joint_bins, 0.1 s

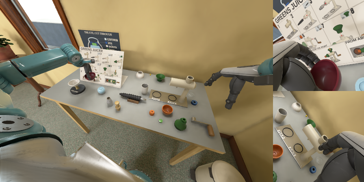R joints 108 45 -85 113 -100 71 -137, 487 -123 294, 0 0 -100, 87 49 0, 96, tips 15 -12 123, 21 106 124, 4 106 125. L joints 42 86 -37 97 55 -69 60, 458 590 169, 0 0 -100, -70 -71 0, 68, tips 15 -5 125, 21 -88 125, 4 -87 125. Torso joints 345. Base. Camera 128 38 544, 63 33 -70, 46 -89 0

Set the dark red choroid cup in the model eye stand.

128 128 128 128 128 128 128 255 128 128 128 128 128 128 128 128 128 125 132 126 114 134 138 120 140 128 128 128 128 128 128 128 128 128 128 128 128 128
